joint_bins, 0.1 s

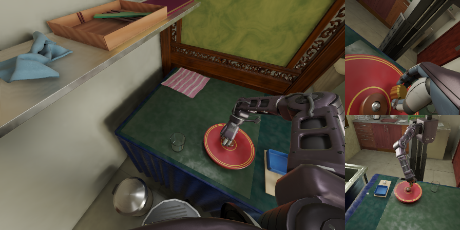R joints 83 51 -133 66 -41 72 36, 393 -333 118, 0 0 -100, -71 70 0, 25, tips 12 20 104, 20 57 105, 5 58 104, -9 36 47, -18 35 43. Torso joints 823. Base. Camera 127 -15 724, 61 -9 -78, -15 -99 0

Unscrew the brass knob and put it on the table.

123 137 139 149 122 109 158 32 128 128 128 128 128 128 128 128 128 128 128 128 128 128 128 129 128 128 128
